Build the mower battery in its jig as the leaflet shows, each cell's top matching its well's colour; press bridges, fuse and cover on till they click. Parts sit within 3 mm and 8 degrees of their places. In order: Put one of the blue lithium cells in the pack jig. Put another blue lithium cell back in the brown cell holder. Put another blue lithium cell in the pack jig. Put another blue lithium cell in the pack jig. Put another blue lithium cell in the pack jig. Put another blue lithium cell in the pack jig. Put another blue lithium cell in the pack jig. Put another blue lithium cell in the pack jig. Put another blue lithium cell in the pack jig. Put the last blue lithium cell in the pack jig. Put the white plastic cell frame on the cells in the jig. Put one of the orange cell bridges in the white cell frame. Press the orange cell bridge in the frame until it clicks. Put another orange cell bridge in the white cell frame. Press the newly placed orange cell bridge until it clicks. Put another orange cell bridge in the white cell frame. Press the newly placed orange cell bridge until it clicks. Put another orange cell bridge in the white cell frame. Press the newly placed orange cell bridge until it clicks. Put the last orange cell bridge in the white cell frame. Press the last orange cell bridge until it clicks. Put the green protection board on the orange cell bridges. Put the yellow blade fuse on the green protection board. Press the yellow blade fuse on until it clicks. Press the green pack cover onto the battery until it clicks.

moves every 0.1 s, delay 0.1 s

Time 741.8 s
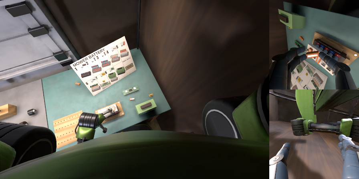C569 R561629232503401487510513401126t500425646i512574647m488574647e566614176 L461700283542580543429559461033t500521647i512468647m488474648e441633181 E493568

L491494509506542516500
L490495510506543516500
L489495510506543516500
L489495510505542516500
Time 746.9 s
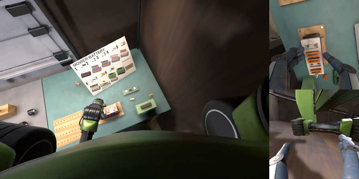C569 R561629231503401487510513401126t500425646i512574647m488574647e566614176 L451706290501600498487502599048t500533646i512467647m488469647e441639189 E493568

L500494500
L500491500
L500490501
L501491496
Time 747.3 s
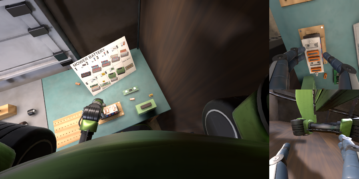C569 R561629231503401487510513401126t500425646i512574647m488574647e566614176 L451704290501600498487502599047t500533646i512469647m488469647e441639189 E493568

L503494488
L505497480
L506500476
L505503479
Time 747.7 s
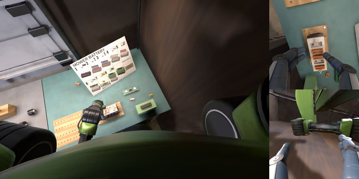C569 R561629231503401487510513401126t500425646i512574647m488574647e566614176 L452702286501600498487502599047t500533646i512469647m488469647e438637186 E493568

L503506487
L502509495
L501510499
L500510501
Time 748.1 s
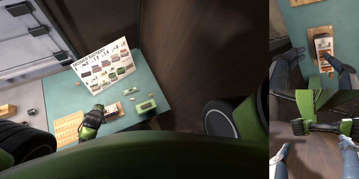C569 R561629232503401487510513401126t500425646i512574647m488574647e566614176 L453704281501600498487502599047t500533646i512469647m488469647e433633183 E493568

L500510500
L500511500
L500512499t500501501
L500512499
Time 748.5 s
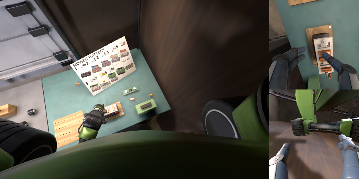C569 R561629232503401487510513401126t500425646i512574647m488574647e566614176 L453705282501600500487500599045t500530644i512469647m488469647e432633183 E493568

Lt500503502
hold
Lt500504503
Lt500505503
Lt500506503
hold
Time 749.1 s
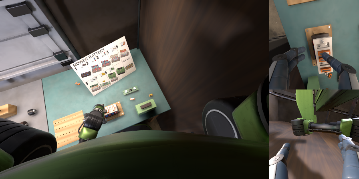C569 R561629232503401487510513401126t500425646i512574647m488574647e566614177 L452705283500600502487498599043t500529645i512469647m488469647e432633183 E493568

Lt500507503
L500510498i500501500m500501500
L500502498
L501493499496499499500t500507503
L504489504495495496500t500506502
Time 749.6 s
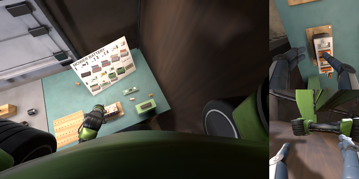C569 R561629232503401487510513401126t500425646i512574647m488574647e566614176 L452704282501600501487499599046t500532646i512469647m488469647e432633183 E493568

L509487510495489491500
L515489518493480485500t500498499
L520493524492473481500t500496498
L522496531491469477500t500496498
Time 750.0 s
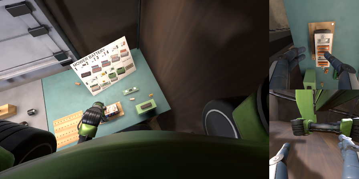C569 R561629231503401487510513401126t500425646i512574647m488574647e566614176 L456701285512599496473507596049t500535647i512469647m488469647e435635185 E493568

L521498535490467476500
L517501538489466475500
L513504540487466476500
L506509540486465477500
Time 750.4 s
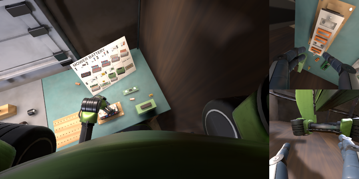C569 R561629231503401487510513401126t500425646i512574647m488574647e566614176 L464700298545589496441534573046t500532646i512469647m488469647e446645201 E493568

L499514539485465479500
L489519535483464483500
L478522529481463486500
L465518518480463490500
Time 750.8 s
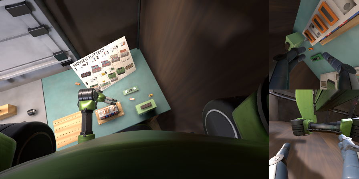C569 R561629231503401487510513401126t500425646i512574647m488574647e566614176 L464705309563578502429557541046t500532646i512469647m488469647e449649213 E493568

L454512507479463492500
L445502495479462494500
L440495488480462494500
L439489485482461493500
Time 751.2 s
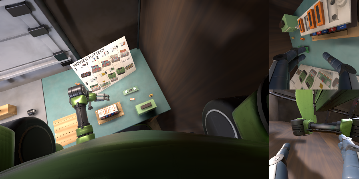C569 R561629231503401487510513401126t500425646i512574647m488574647e566614175 L448708311568572513428569493046t500532646i512469647m488469647e452651223 E493568

L441487487484461492500
L443490493485460491500
L445495501486460491500
L447503512487459491500
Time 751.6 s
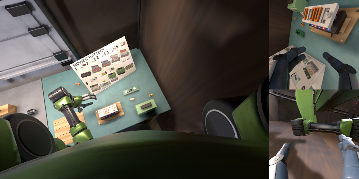C569 R561629231503401487510513401126t500425646i512574647m488574647e566614176 L426704308564569534453570446046t500532646i512469647m488469647e453652232 E493568

L449511523487459492500
L452520535487459493500
L455525544486459493500
L459527551486459493500
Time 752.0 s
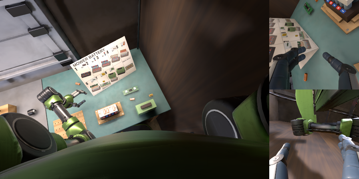C569 R561629231503401487510513401126t500425646i512574647m488574647e566614176 L411708316552570550488564424046t500532646i512469647m488469647e446653240 E493568

L463526555487459492500
L468521555488459490500
L470514552489459489500
L471505545488460487500
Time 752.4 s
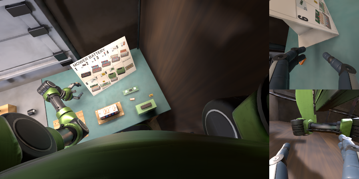C569 R561629231503401487510513401126t500425646i512574647m488574647e567614175 L398717335533574559532550420046t500532646i512469647m488469647e433650253 E493568

L472498538486461487500
L475496530481463489500
L480496524476467491500
L488498518472472495500
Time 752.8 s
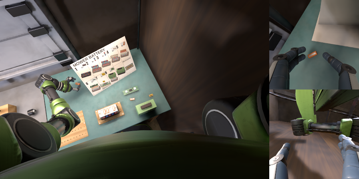C569 R561629231503401487510513401126t500425646i512574647m488574647e567614175 L388717348517581556571529436046t500532646i512469647m488469647e423645265 E493568

L495500513472478497500
L500507507479486499500
L501512503488492500500
L501511500
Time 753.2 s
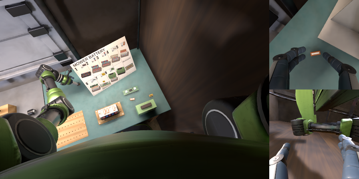C569 R561629231503401488510513401126t500425646i512574647m488574647e567614175 L386719351509594534586509450046t500532646i512469647m488469647e417639276 E493568

L501506499
hold
hold
hold
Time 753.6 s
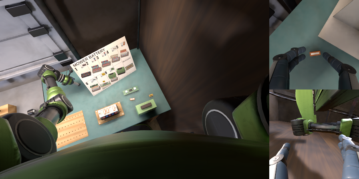C569 R561629231503401487510513401126t500425646i512574647m488574647e567614175 L386721352508594532587509452046t500532646i512469647m488469647e416637279 E493568

L501499500
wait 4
L501499499
hold
L501499499
L501499499
hold
hold
hold
L502507500
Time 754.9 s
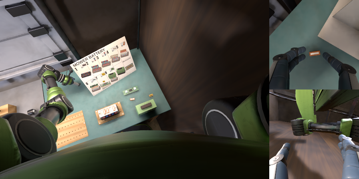C569 R561629231503401487510513401126t500425646i512574647m488574647e567614175 L386721351508594532587509451046t500532646i512469647m488469647e416637278 E493568

L503514500499500500500
L503517500
L502514501
L502509500
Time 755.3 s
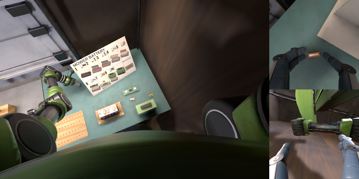C569 R561629231503401487510513401126t500425646i512574647m488574647e567614175 L386725352509595531587508451046t500532646i512469647m488469647e415636280 E493568

hold
hold
hold
Lt500493500m500506500
Lt500495501m500507499
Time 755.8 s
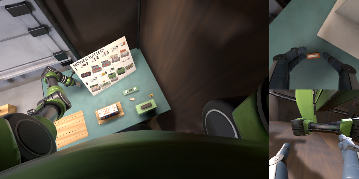C569 R561629231503401487510513401126t500425646i512574647m488574647e567614175 L387727352508595531587508451045t500532646i512469647m488469647e414635282 E493568

Lt500494500m500508498
Lt500493500m500508498
Lt500493500m500507499
Lt500493500m500507499
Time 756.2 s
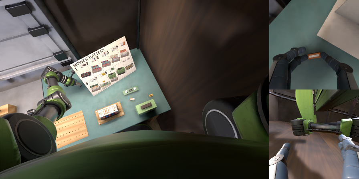C569 R561629231503401487510513401126t500425646i512574647m488574647e567614175 L387727352508595531587508451035t500525646i512469647m488477646e414635281 E493568

Lt500492499m500508498
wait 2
L500492499501501500500
L499485498502504500500
L499483493506513500500
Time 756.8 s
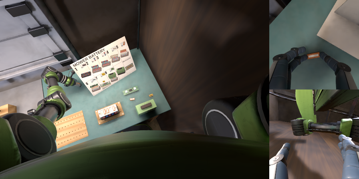C569 R561629231503401487510513401126t500425646i512574647m488574647e567614175 L387727351509595531587508451033t500523647i512469647m488476646e414635281 E493568

L500487487510523501500
L502490481513532501500
L504491476515537502500
L509491471515540504500
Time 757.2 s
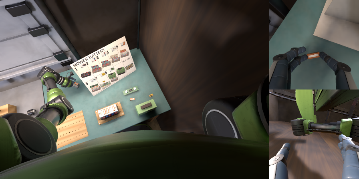C569 R561629231503401487510513401126t500425646i512574647m488574647e567614175 L387722348515591538574514434033t500523647i512469647m488476646e416639276 E493568

L513492467514541507500
L518491465514541509500
L520490463513541510500
L523488461512541510500
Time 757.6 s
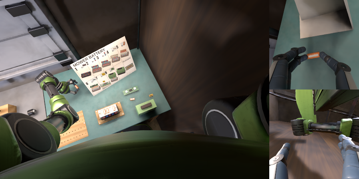C569 R561629231503401487510513401126t500425646i512574647m488574647e567614175 L390719338529586543535532412033t500523647i512469647m488476646e423645267 E493568

L525486460511542510500
L527485461509542510500
L529484463507543509500
L531484467505543509500
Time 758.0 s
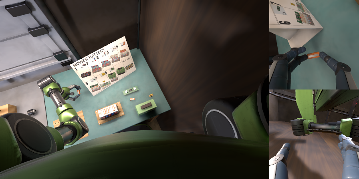C569 R561629231503401487510513401126t500425646i512574647m488574647e566614175 L398715325539584538486546412033t500523647i512469647m488476646e434650254 E493568

L533484471504543509500
L536485475502543509500
L538486478501543510500
L540486480501544510500
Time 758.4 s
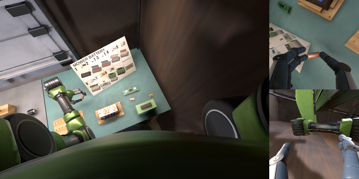C569 R561629231503401487510513401126t500425646i512574647m488574647e566614175 L409709314544587521441546433033t500523647i512469647m488476646e444653243 E493568

L540487482500543510500
L541487484500543510500
L541488485500543510500
L541488486500543510500
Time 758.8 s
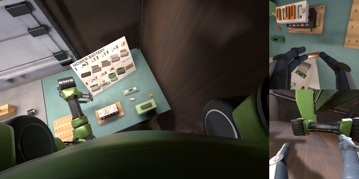C569 R561629231503401487510513401126t500425646i512574647m488574647e566614175 L423705307538593499411536472033t500523647i512469647m488476646e449653233 E493568

L541488487500543509500
L541488487500543509500
L541488487500543509500
L541489487500543509500
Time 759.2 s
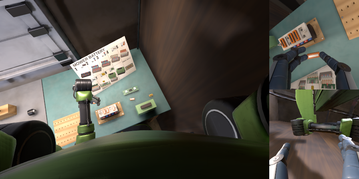C569 R561629231503401487510513401126t500425646i512574647m488574647e566614176 L436701302522596483405525521033t500523647i512469647m488476646e449652223 E493568

L540489488500543509500
L537491488500543508500
L534493488500543508500
L530498488500543508500
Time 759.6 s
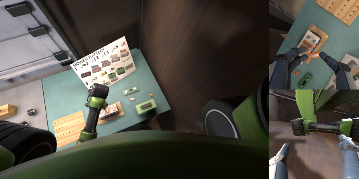C569 R561629231503401487510513401126t500425646i512574647m488574647e566614176 L449697298500597478425515565033t500523647i512469647m488476646e442650216 E493568

L526501490500542509500
L521503491499539509500
L517505494499535508500
L511511496499524505500
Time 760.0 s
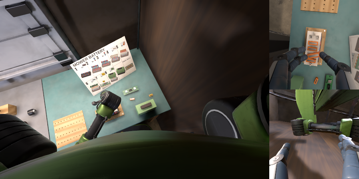C569 R561629231503401487510513401126t500425646i512574647m488574647e566614176 L458697294478596483465509593033t500523647i512469647m488476646e433648214 E493568

L506516498499514502500
L502514499
L501508500500502500500
hold
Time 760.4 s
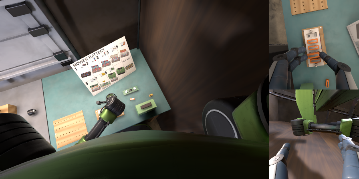C569 R561629231503401487510513401126t500425646i512574647m488574647e566614176 L461701293470595488486508599033t500523647i512469647m488476646e429648213 E493568

hold
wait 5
L499500501
hold
hold
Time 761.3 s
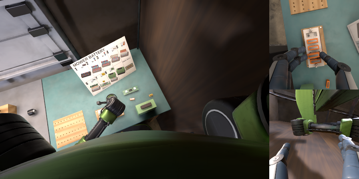C569 R561629231503401487510513401126t500425646i512574647m488574647e566614176 L461701293470595488486508599033t500523647i512469647m488476646e429648213 E493568

L500501501
hold
hold
hold
L500501502499502499500
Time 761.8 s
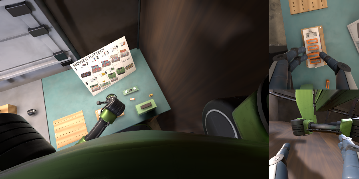C569 R561629231503401487510513401126t500425646i512574647m488574647e566614176 L461702294470595488486508599033t500523647i512469647m488476646e429648213 E493568

L501503503498504498500
L501505503
L500506502
L500506501
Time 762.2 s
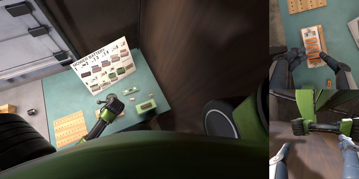C569 R561629231503401487510513401126t500425646i512574647m488574647e566614176 L461703294471595487490510599033t500523647i512469647m488476646e430648213 E493568

L500506500500501500500
L500506500
L500505500
L500504500
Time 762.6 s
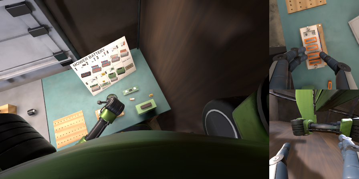C569 R561629231503401487510513401126t500425646i512574647m488574647e566614176 L461705294471595487491510599033t500523647i512469647m488476646e430648213 E493568

hold
hold
L500501500t500496499m500507498
Lt500499500m500502500
Lt500501500i500499500m500499500
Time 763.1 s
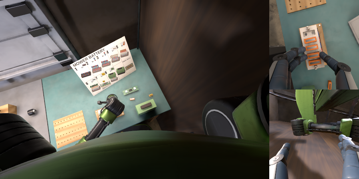C569 R561629231503401487510513401126t500425646i512574647m488574647e566614176 L461705294471595488491510599033t500523647i512469647m488475646e430648213 E493568

Lt500502500i500497500m500498500
Lt500504500i500496500m500497500
Lt500505500i500495500m500496500
Lt500512499m500496500
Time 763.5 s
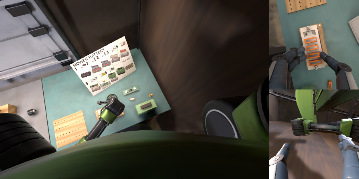C569 R561629231503401487510513401126t500425646i512574647m488574647e566614176 L461705294471595488491510599038t500524646i512467647m488473647e430648213 E493568

L499500501t500508499i500499500m500498500
Lt500504499i500503500m500499500
Li500505500
Lt500499500
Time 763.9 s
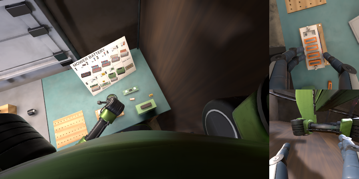C569 R561629231503401487510513401126t500425646i512574647m488574647e566614176 L461705294471595488491510599048t500533646i512466647m488470647e430648213 E493568

Lt500499500
L500498500501500497500
L499494500503500492500
L499491498505500487500
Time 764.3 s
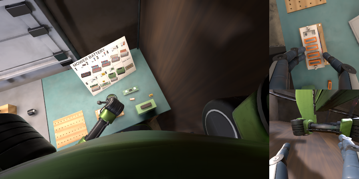C569 R561629231503401487510513401126t500425646i512574647m488574647e566614176 L461705294473596488491510599045t500532646i512469647m488470647e430648212 E493568

L500491494506500486500
L501494489506500487500
L501497484506500488500
L502499481505500489500
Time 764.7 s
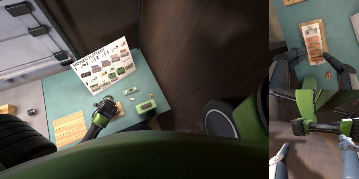C569 R561629231503401487510513401126t500425646i512574647m488574647e566614176 L462702292488599495492504600045t500532646i512469647m488470647e428644204 E493568

L502499480504500489500
L502500484503500492500
L501501491502500495500
L501503497
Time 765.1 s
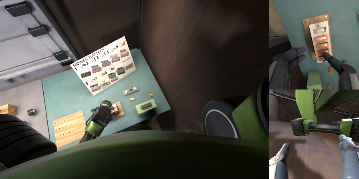C569 R561629232503401487510513401126t500425646i512574647m488574647e566614176 L462702286499600500492500600045t500532646i512469647m488470647e423638195 E493568

L500506500
L500508501
L500510501
L500509501
